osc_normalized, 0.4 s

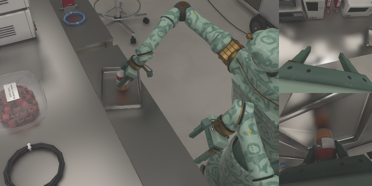R 563 -469 63, 49 -26 -83, 46 89 -1, 55. L 508 94 222, 54 -21 -82, -36 -93 0, 93. Camera 941 597 1170, -28 -63 -73, -91 42 -1

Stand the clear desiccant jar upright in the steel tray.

[0.003, -0.001, -0.112, 0.000, 0.000, 0.000, 0.19, 0.000, 0.000, 0.002, 0.000, 0.000, 0.000, -0.69]
